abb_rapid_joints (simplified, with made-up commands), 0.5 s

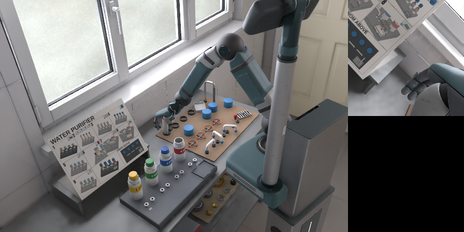R joints -19 31 118 -6 0, 564 186 182, 0 1 -100, 95 31 0, 50, tips 15 14 124, 21 79 125, 4 80 125. Torso joints 695. Base. Camera -541 889 1166, 67 -47 -57, -61 -79 -6
MoveAbsJ [-18.6,30.5,117.8,-5.6,0.5], v10, fine, tool0;
g_MoveTo 50.4;
Set_thumb [15.2,14.2,124.4];
Set_index [21.3,79.3,125.3];
Set_middle [3.7,79.8,125.3];
Set_torso [695.1];
Set_base [0.0,0.0,0.0];

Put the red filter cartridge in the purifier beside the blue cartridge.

MoveAbsJ [-9.4,39.6,101.4,1.8,0.0], v300, fine, tool0;
g_MoveTo 50.2;
Set_thumb [15.4,14.3,124.4];
Set_index [21.3,79.1,125.3];
Set_base [-0.2,0.0,0.0];
